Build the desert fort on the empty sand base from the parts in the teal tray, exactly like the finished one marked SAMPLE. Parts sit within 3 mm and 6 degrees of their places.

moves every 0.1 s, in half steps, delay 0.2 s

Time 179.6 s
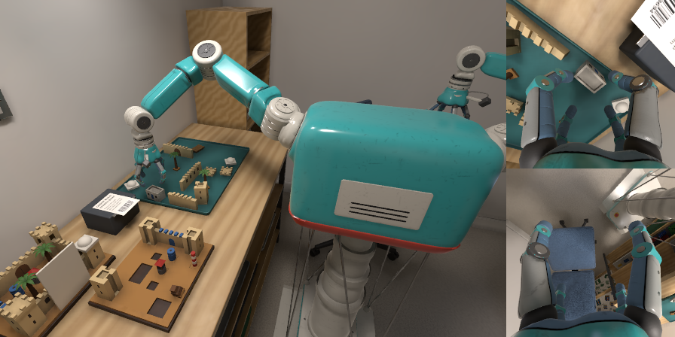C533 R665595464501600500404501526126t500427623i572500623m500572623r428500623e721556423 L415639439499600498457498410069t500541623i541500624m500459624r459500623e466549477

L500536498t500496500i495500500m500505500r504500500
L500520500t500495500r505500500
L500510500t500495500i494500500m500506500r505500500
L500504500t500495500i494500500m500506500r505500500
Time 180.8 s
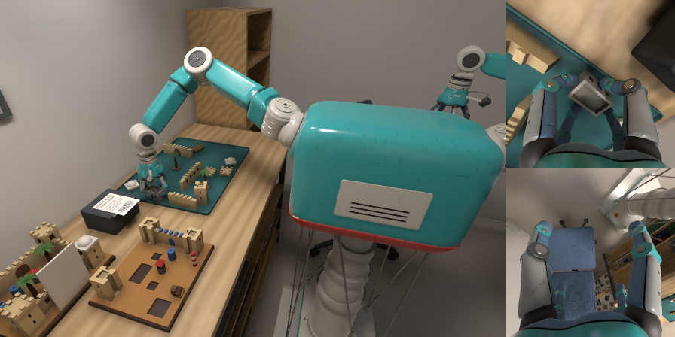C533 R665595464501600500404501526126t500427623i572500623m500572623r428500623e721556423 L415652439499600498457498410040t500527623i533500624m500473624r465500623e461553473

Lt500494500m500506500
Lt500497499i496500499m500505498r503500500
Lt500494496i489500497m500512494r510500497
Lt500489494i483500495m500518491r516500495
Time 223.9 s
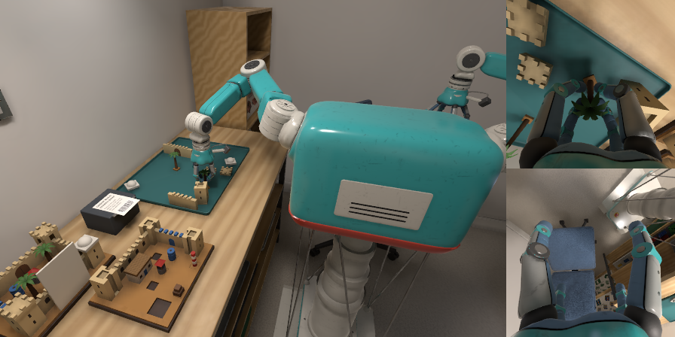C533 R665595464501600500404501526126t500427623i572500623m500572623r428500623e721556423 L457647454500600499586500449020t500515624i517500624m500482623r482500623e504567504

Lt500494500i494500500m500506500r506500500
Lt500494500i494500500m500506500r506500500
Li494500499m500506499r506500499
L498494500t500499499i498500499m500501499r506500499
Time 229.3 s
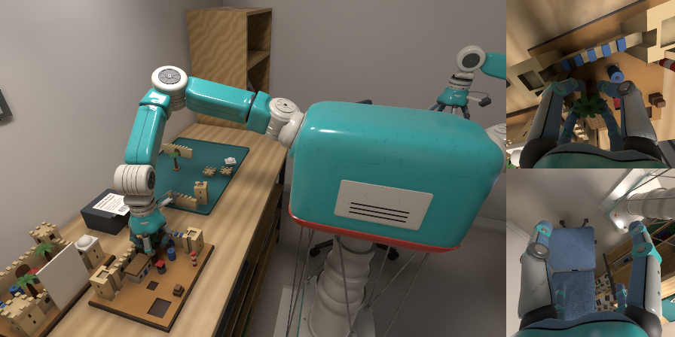C533 R665595464501600500404501526126t500427623i572500623m500572623r428500623e721556423 L437643371499600501599500516029t500522623i521500624m500479623r479500623e445559436

L500492500t500504500i504500500m500495500r495500500
L500492498i503500500
L500492498t500503500i504500500m500496500r496500500
L500492500
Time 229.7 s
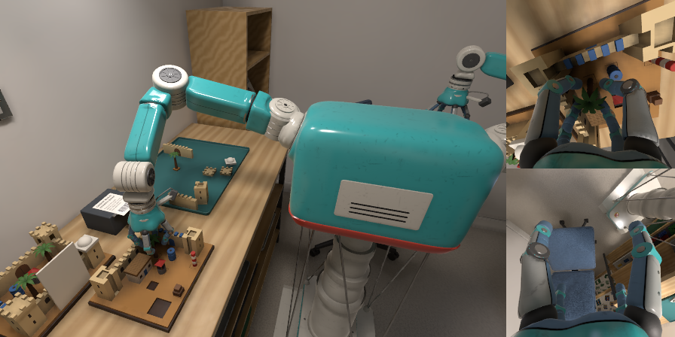C533 R665595464501600500404501526126t500427623i572500623m500572623r428500623e721556423 L437641371499600501599500516039t500527623i526500623m500474623r474500623e445559437

L500492500t500504500i504500500m500496500r496500500
L500492500
L500484500t500506500i506500500m500494500r494500500
L500470500t500504500
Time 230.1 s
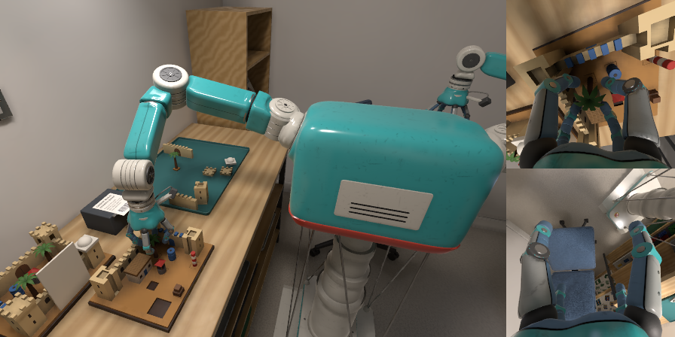C533 R665595464501600500404501526126t500427623i572500623m500572623r428500623e721556423 L437640371499600501599500516046t500530623i529500623m500470623r470500623e445559437

L506460515500502500500m500497500
L516460546500504500500
L526466579500504500500
L534474607500506500500
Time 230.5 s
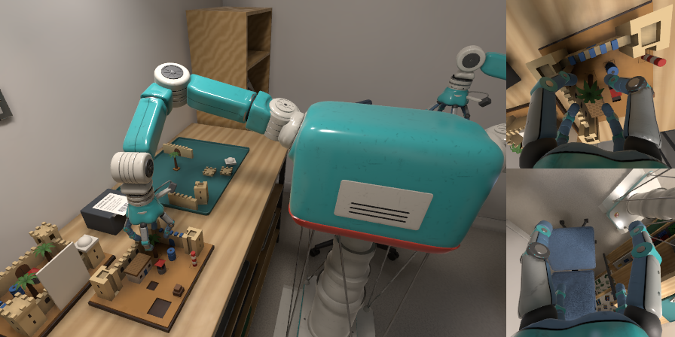C533 R665595464501600500404501526126t500427623i572500623m500572623r428500623e721556423 L438635372499600501599500515056t500535623i535500623m500465623r465500623e446557440

L540484622500508498500
L543490628500508498500
L543496628500506498500
L543502628500506498500
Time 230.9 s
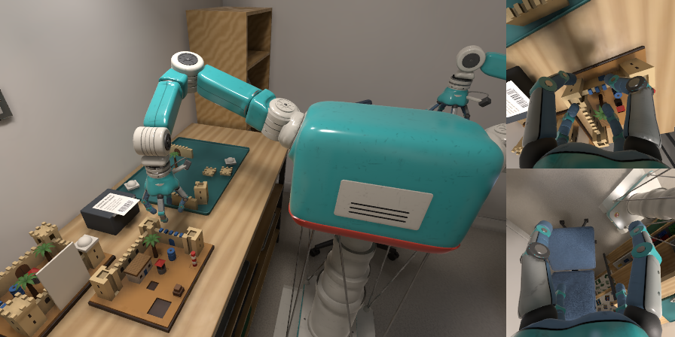C533 R665595464501600500404501526126t500427623i572500623m500572623r428500623e721556423 L444630394499600500599501511056t500535623i535500623m500465623r465500623e454553462

L542508622500506498500
L539514612500506498500
L530520589500506498500
L517524556500504500500
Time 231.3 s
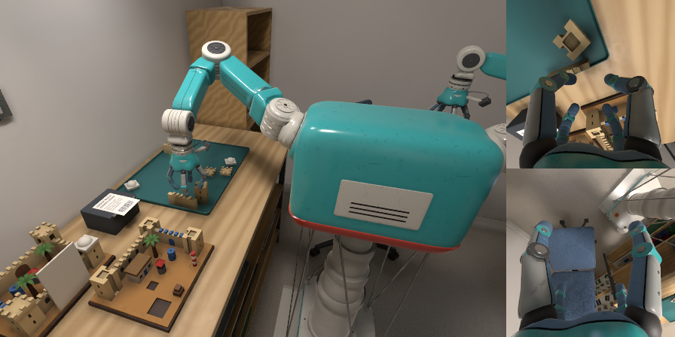C533 R665595464501600500404501526126t500427623i572500623m500572623r428500623e721556423 L453630421500600499600500506056t500535623i535500623m500465623r465500623e474549485

L508520527
L503508510
hold
hold
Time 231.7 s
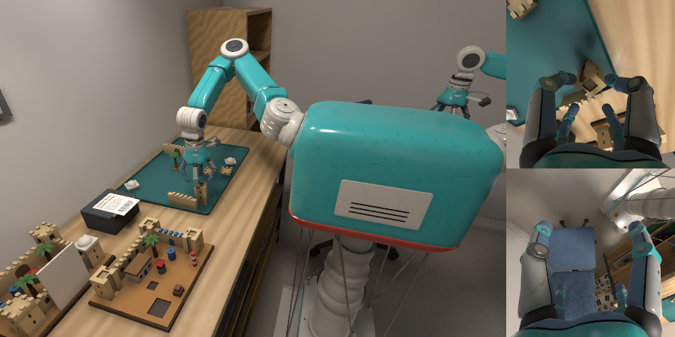C533 R665595464501600500404501526126t500427623i572500623m500572623r428500623e721556423 L457635435500600499600500503056t500535623i535500623m500465623r465500623e487549493

hold
L498514498
L500530498
L500536498
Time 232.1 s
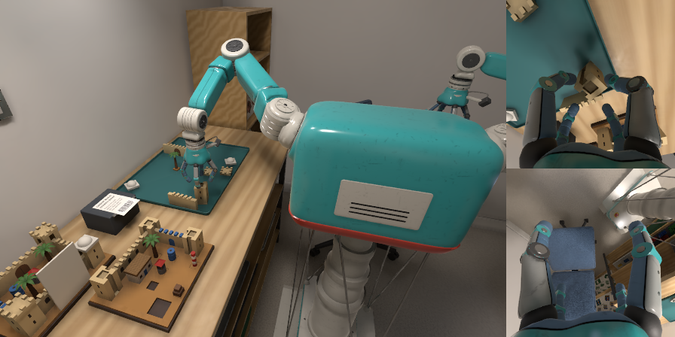C533 R665595464501600500404501526126t500427623i572500623m500572623r428500623e721556423 L457635435500600499600500503056t500535623i535500623m500465623r465500623e487549493

L500532500t500495500i495500500m500505500r504500500
L500522500t500494500i494500500m500506500r505500500
L500512498r505500500
Lt500494500i494500500m500506500r505500500
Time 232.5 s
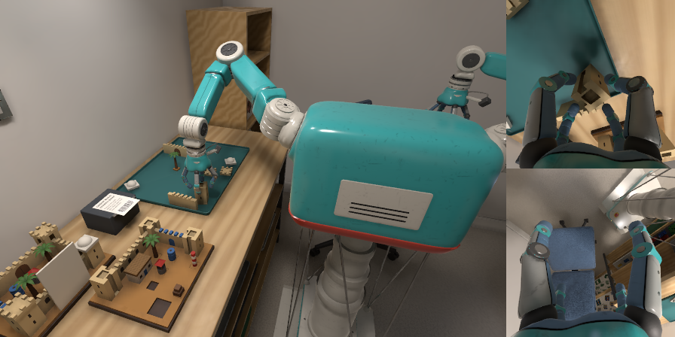C533 R665595464501600500404501526126t500427623i572500623m500572623r428500623e721556423 L457643435500600499600500503055t500534623i535500623m500466623r465500623e483551492

Lt500494500i494500500m500506500r505500500
L500498500t500494500i494500500m500506500r505500500
Lt500494500i494500500m500506500r505500500
Lt500494500i494500500m500506500r505500500
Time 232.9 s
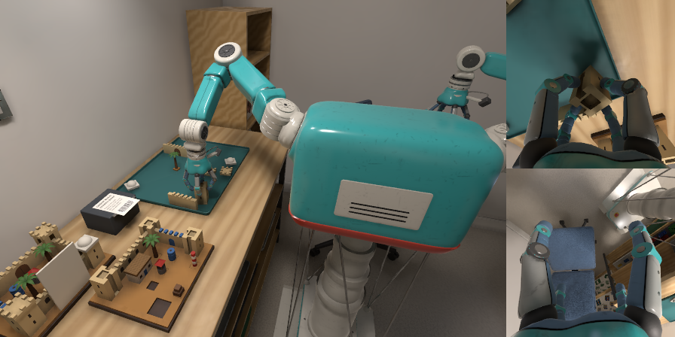C533 R665595464501600500404501526126t500427623i572500623m500572623r428500623e721556423 L457644435500600499600500503040t500526623i528500624m500473624r471500623e482552491

Lt500499500i497500500m500506500r505500500
Li499500499m500506499r500500499
Lt500495498i494500498m500504498r504500498
Lt500490496i488500495m500509495r510500496
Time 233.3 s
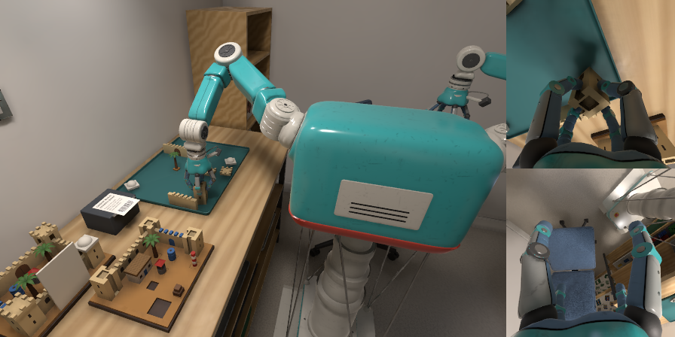C533 R665595464501600500404501526126t500427623i572500623m500572623r428500623e721556423 L457644435500600499600500503031t500523624i524500624m500479624r475500624e482552491

Lt500486494i483500493m500515493r517500494
L500494498t500485494i482500492m500517492r518500493
L500478498i489500495
L499458496500502500500t500488495i492501497m500513494r515501494
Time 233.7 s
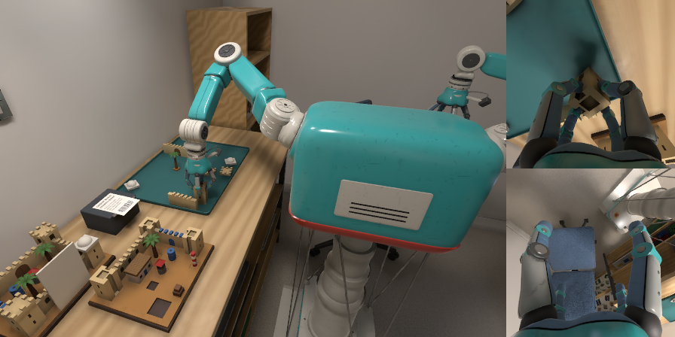C533 R665595464501600500404501526126t500427623i572500623m500572623r428500623e721556423 L457644435500600499600500503028t500522624i518500622m500480623r476500623e482552492

L497428478i492501497m499513494r515501494
L495408458500504500500i492501497m499513494r515501494
L491408431500506498500t500487494i491501496m499514494r515501494
L490420407500508498500t500486494i489501496m499516493r517501493
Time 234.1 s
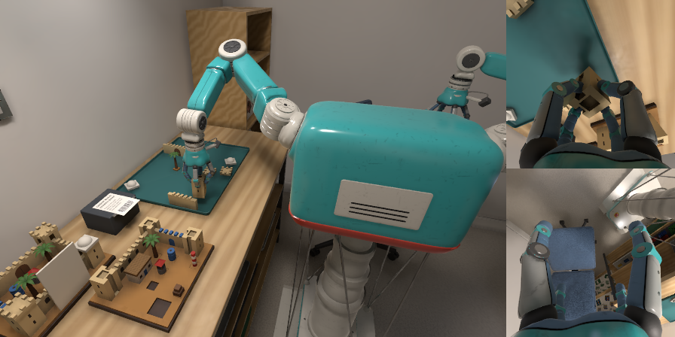C533 R665595465501600500404501526126t500427623i572500623m500572623r428500623e721556423 L457633432500600499600500502028t500522624i518500622m500481623r476500623e485549492

L488436389500510500500i490501496m499516493r517501493
L487452381500510500500i490501496m498515493r517501493
L488464377500510500500i490501496m498515493r517501493
L488474375500510500500i490502496m498515493r517502493
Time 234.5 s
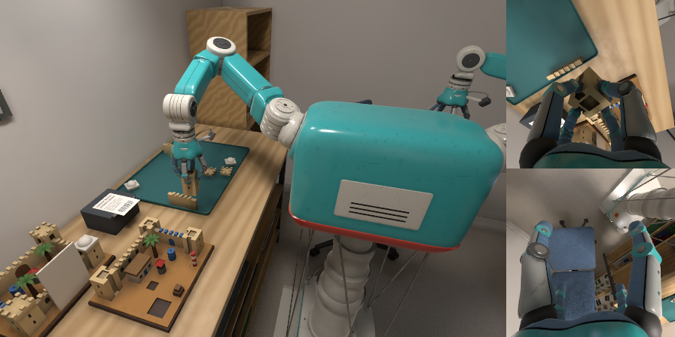C533 R665595464501600500404501526126t500427623i572500623m500572623r428500623e721556423 L455618412500600499600500496028t500522624i518500622m500481623r476500623e474546483

L490486372500510500500i490502496m498515493r517502493
L490494372500512500500i490502496m497515493r517502493
L490502372498512500500i490502496m497515493r517502493
L490510374498510500500i490502496m497515493r517502493
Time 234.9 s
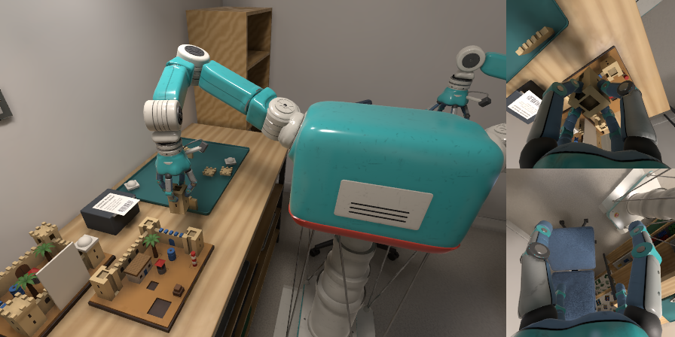C533 R665595464501600500404501526126t500427623i572500623m500572623r428500623e721556423 L453613385501600500599499488028t500522624i518500622m500481623r476500623e455549461

L490520376500510500500t500485493i490502496m497515493r517502493
L490530378500510500500i491502496m497515493r517502493
L491546384500510502500i491502496m497515493r518502492
L492560394498508502500i491502496m497515493r518502492
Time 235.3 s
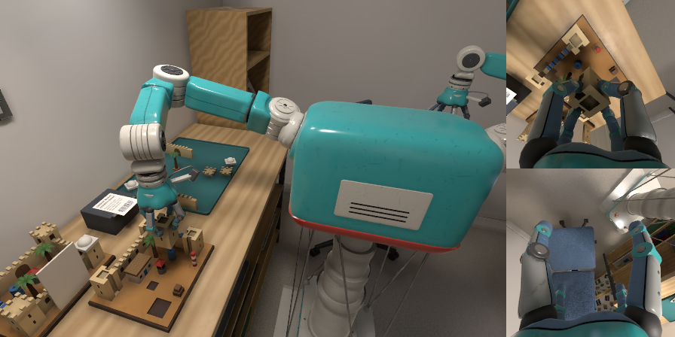C533 R665595464501600500404501526126t500427623i572500623m500572623r428500623e721556423 L452616359502600500598498480028t500522624i518500622m500481623r476500623e445557434

L493572416498506502500i491502496m497515493r518502492
L494578440498506500500i491502496m496515493r518502492
L496566466t499485493i491503496m496515493r518502492
L496546486t499485493i492503496m496515493r518502492
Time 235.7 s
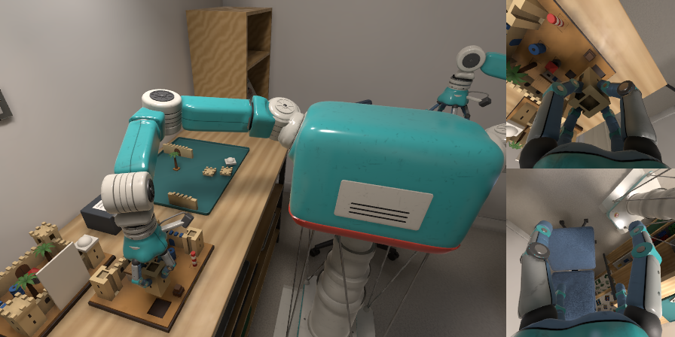C533 R665595464501600500404501526126t500427623i572500623m500572623r428500623e721556423 L451630338502600500597498474028t500522624i518500622m500481623r476500623e445567412

L498522498t499485493i492503496m496515493r518503492
Lt499485493i492503497m496515493r518503492
Lt499488495i497503499m496509496r514503495
Li497503499m496509496r514503495
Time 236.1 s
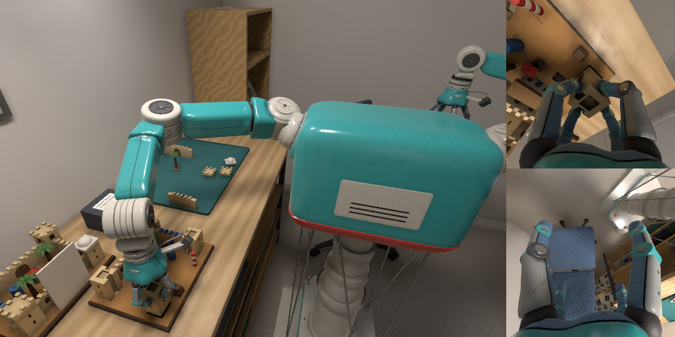C533 R665595464501600500404501526126t500427623i572500623m500572623r428500623e721556423 L450639335502600499596498473028t500522624i518500622m500481623r476500623e445572406

L500498500i497503499m496509496r514503494
L500502500498498498500i497503499m496510496r514503494
L500506500498496496500i497503499m496510496r514503494
L500514500i496503499m495510496r514503494
L500518500i496503499m495510496r514503494
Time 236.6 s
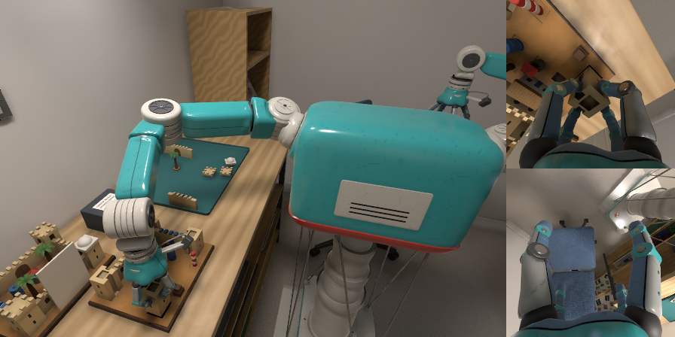C533 R665595464501600500404501526126t500427623i572500623m500572623r428500623e721556423 L450639335502600498596497474028t500522624i519500623m500480623r476500623e445572407

L500512500i496503499m495509496r514503494
Li496503499m495509496r514503494
Li497503499m495509496r514503494
Li497503499m495509496r514503494
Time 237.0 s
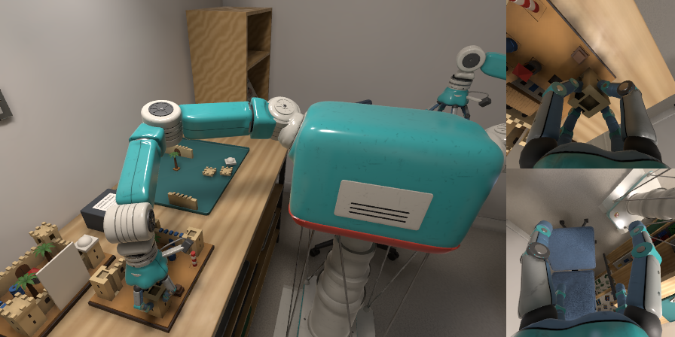C533 R665595464501600500404501526126t500427623i572500623m500572623r428500623e721556423 L450642335503600498597496475028t500522624i519500623m500480623r476500623e445573407

Li497503499m495509496r514503494
Li497503499m495509496r514503494
Lt500494497i498501499m498505498r507502497
L500500500t500501500i499500500m500501500r501500500
Lt500502500i502500500m500498500r499500500
Lt500502500i503500500m500497500r498500500
Lt500503500i505500500m500496500r497500500
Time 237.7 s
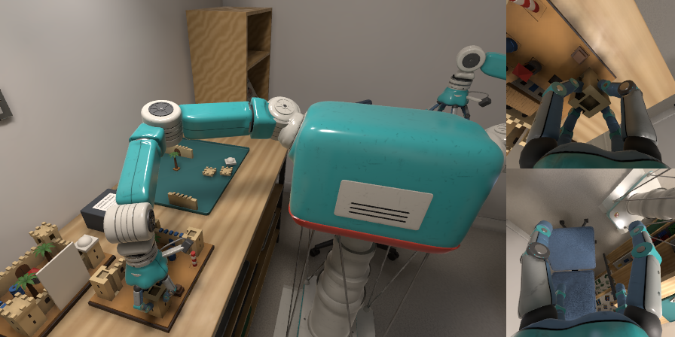C533 R665595464501600500404501526126t500427623i572500623m500572623r428500623e721556423 L450642335503600498597496475031t500524624i519500623m500480623r475500623e445573407

Lt500508499i511500500m500490500r492500499
Lt500511499i519500500m500483500r487500500
Li514500500m500487500r491500500
Li508500500m500493500r497500500
Lt500501500
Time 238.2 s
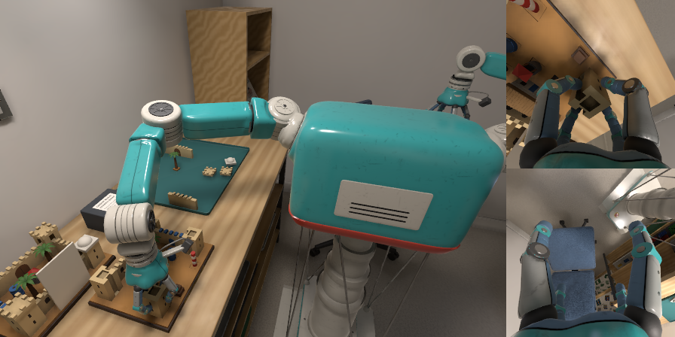C533 R665595464501600500404501526126t500427623i572500623m500572623r428500623e721556423 L450642335503600498597496475046t500531623i528500623m500472623r468500623e445573407

L500486500t500491500i491500500m500509500r508500500
L500466500t500498500i498500500m500502500r502500500
L496448517500508500500t500495499i492500499m500508499r508500499
L490438544500518500500t500495500i496500500m500504500r504500500
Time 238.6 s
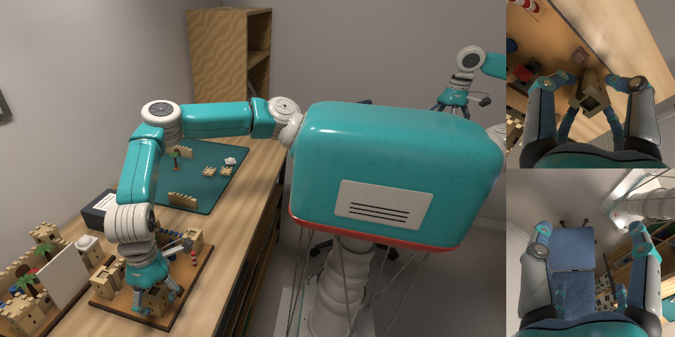C533 R665595464501600500404501526126t500427623i572500623m500572623r428500623e721556423 L450642335503600498597496475055t500534623i535500623m500466623r466500623e445573407

L486440576502528500500t500496500
L483450599502538500500t500496501i497500501m500503501r504500501
L480460609502542500500t500499500i499500500m500502500r502500500
L478470614502544500500t500494498i492500497m500509497r509500497
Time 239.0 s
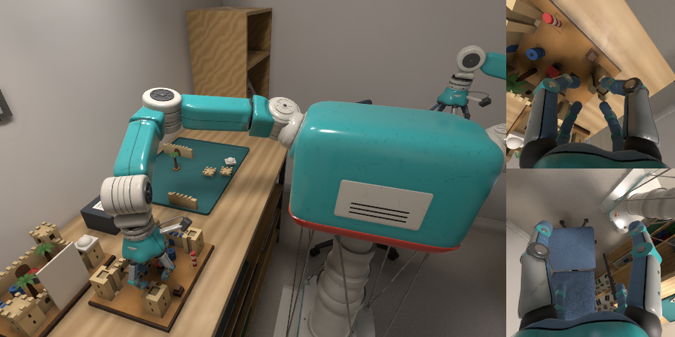C533 R665595464501600500404501526126t500427623i572500623m500572623r428500623e721556423 L448630344503600498593496463042t500527623i528500623m500472623r471500623e444566417

L479476616502544500500t500498499i498500499m500503499r503500499
L479480616502544500500t500495498i493500498m500507498r507500498
L479482616502544500500t500501501i501500501m500499501r499500501
L479484616502546500500t500497499i496500499m500505499r505500499
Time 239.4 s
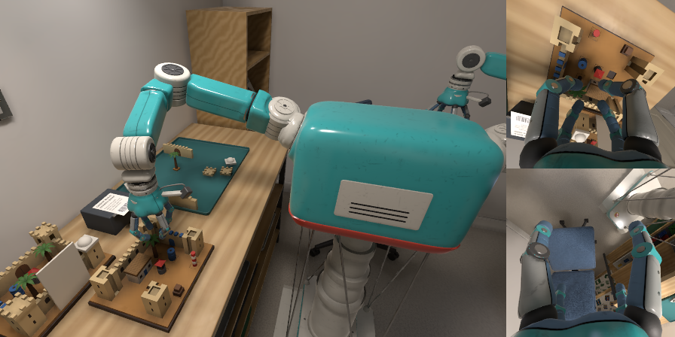C533 R665595464501600500404501526126t500427623i572500623m500572623r428500623e721556423 L443623368502600498577497436032t500523622i523500621m500478621r477500621e446556440

L479486616502546500500t500503502i503500502m500496502r496500502
L479490616502544500500
L479492616502544500500
L477492616502546500500
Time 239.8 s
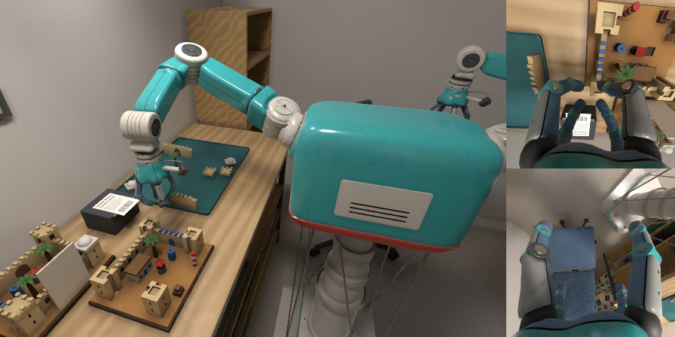C533 R665595464501600500404501526126t500427623i572500623m500572623r428500623e721556423 L438620393501600498551497414029t500522622i522500621m500480622r479500622e457546461

L479494616502546500500
L479496616502544500500
L479496616500544500500
L477498618500544500500
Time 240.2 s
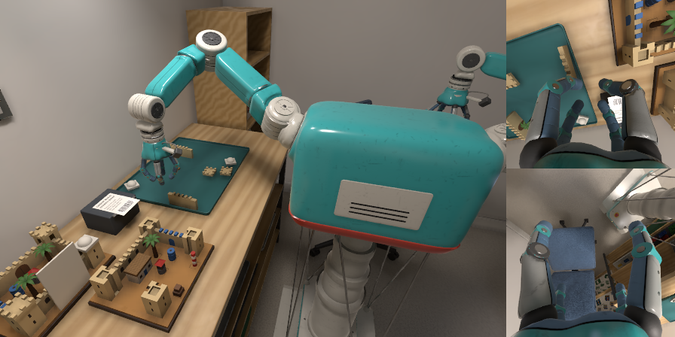C533 R665595464501600500404501526126t500427623i572500623m500572623r428500623e721556423 L433619418501600498519498402036t500525624i525500623m500475623r475500623e470541476

L479500616502544500500
L479500616502544502500
L479502616502546502500
L479504616502546500500
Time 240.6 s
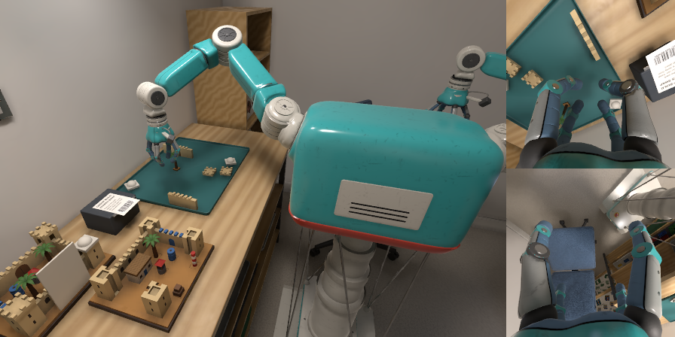C533 R665595465501600500404501526126t500427623i572500623m500572623r428500623e721556423 L428620444501600498487498401036t500525624i525500623m500475623r475500623e482539484

L479506616502544500500
L476508614500544502500
L478510614500544502500e502518512
L478514614502544500500
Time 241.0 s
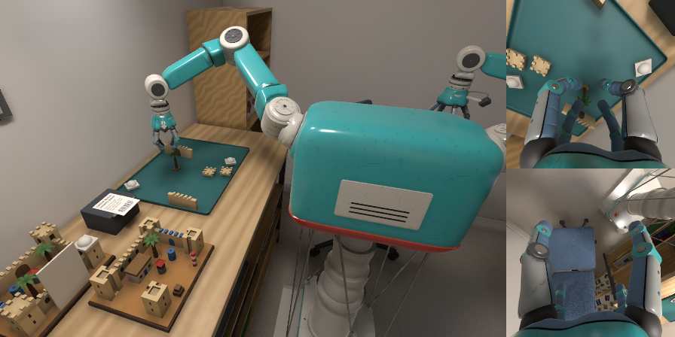C533 R665595464501600500404501526126t500427623i572500623m500572623r428500623e721556423 L423621469500600498454499411036t500525624i525500623m500475623r475500623e488540489

L478518614502544500500
L478522614500544502500
L480526609502542502500
L480534597502538500500
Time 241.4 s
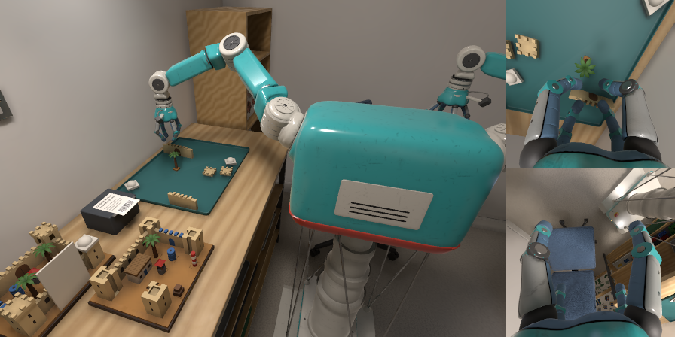C533 R665595464501600500404501526126t500427623i572500623m500572623r428500623e721556423 L418624493499600498428498431036t500525624i525500623m500475623r475500623e487546491

L485538573502530500500
L492538543502518502500e485550508
L497526521502508502500e497536508
L499510508e501520506
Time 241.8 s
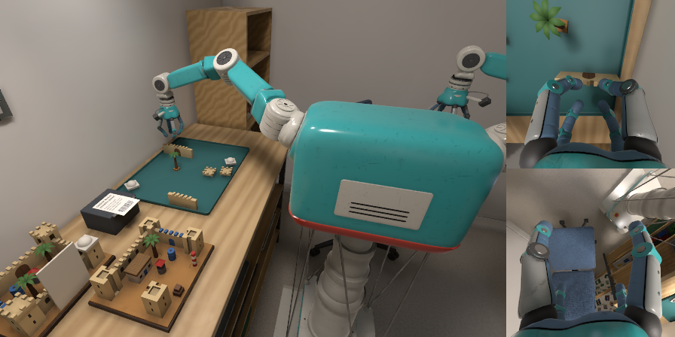C533 R665595465501600500404501526126t500427623i572500623m500572623r428500623e722556423 L414632514499600498412498453036t500525624i525500623m500475623r475500623e481558493

L498500500
L500498498500500500500
L500498498
hold
